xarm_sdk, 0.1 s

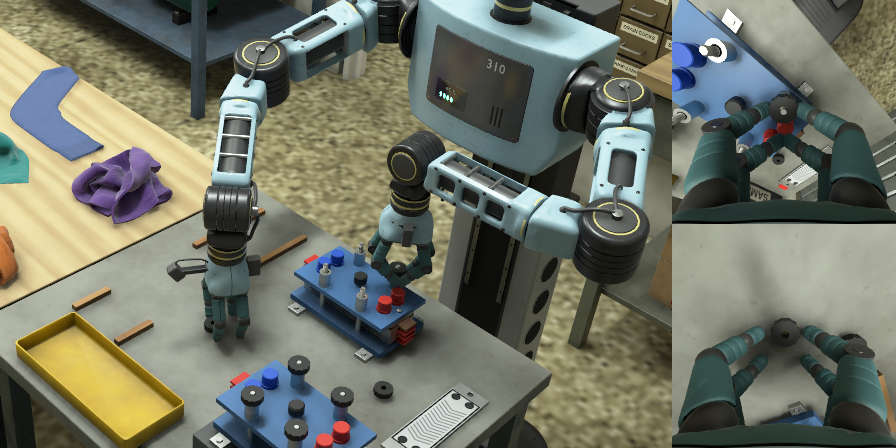R 574 -100 17, -1 0 -100, -50 -87 0, 39, tips 18 -28 131, 19 27 131, -19 27 131, -19 -27 131. L 361 73 107, 0 0 -100, -65 76 0, 21, tips 18 18 130, 19 -19 131, -19 -4 125, -19 5 125. Base. Camera 1442 818 1125, -63 -52 -58, -68 73 9
right.set_servo_cartesian([573.6, -100.4, 17.0, 180.0, 0.3, -30.1])
right.set_gripper_position(294)
right.move_thumb(18.2, -27.5, 131.0)
right.move_index(18.6, 27.3, 131.2)
right.move_middle(-18.6, 26.8, 131.1)
right.move_ring(-18.6, -26.8, 131.0)
left.set_servo_cartesian([361.2, 73.1, 107.2, 179.8, 0.0, -139.6])
left.set_gripper_position(159)
left.move_thumb(18.5, 18.0, 129.6)
left.move_index(18.6, -19.1, 130.6)
left.move_middle(-18.6, -4.4, 125.1)
left.move_ring(-18.6, 5.1, 125.0)
base.move(0.0, 0.0, 0.0)

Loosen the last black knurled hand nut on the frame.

right.set_servo_cartesian([573.6, -100.9, 17.0, 180.0, 0.3, -30.1])
right.set_gripper_position(295)
right.move_index(18.6, 27.9, 131.1)
right.move_middle(-18.6, 27.2, 131.1)
right.move_ring(-18.6, -26.5, 131.5)
left.set_servo_cartesian([360.7, 73.2, 108.5, 179.8, -0.1, -138.1])
left.set_gripper_position(47)
left.move_thumb(18.5, -14.0, 112.2)
left.move_index(18.6, 27.4, 97.1)
left.move_middle(-18.6, 25.1, 102.6)
left.move_ring(-18.6, -24.4, 102.5)
base.move(-0.1, 0.1, 0.0)
